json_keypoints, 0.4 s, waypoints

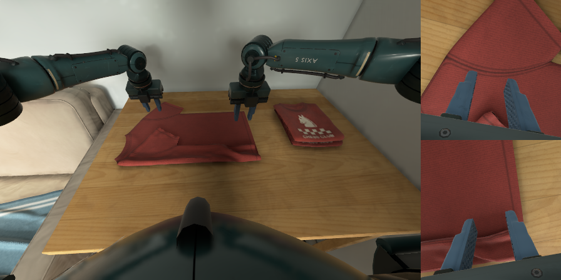R 529 -146 100, 9 -1 -100, 1 -100 1, 36. L 647 186 67, 24 0 -97, 0 -100 0, 34. Base. Head -4 47. Camera 110 -5 439, 68 -5 -73, -7 -100 0
{"right": {"points": [518.7, -145.6, 219.2, 528.8, -118.3, 99.5, 529.5, -174.3, 99.8]}, "left": {"points": [617.4, 185.4, 183.8, 646.9, 158.4, 67.5, 646.6, 212.7, 67.4]}, "base": [0.0, 0.0, 0.000], "head": [-0.068, 0.818]}

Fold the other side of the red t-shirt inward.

{"right": {"points": [518.3, -145.7, 219.5, 528.3, -118.4, 99.8, 529.1, -174.4, 100.2]}, "left": {"points": [617.0, 185.2, 184.3, 646.4, 158.2, 68.0, 646.2, 212.5, 67.9]}, "base": [27.2, 0.0, 0.016]}
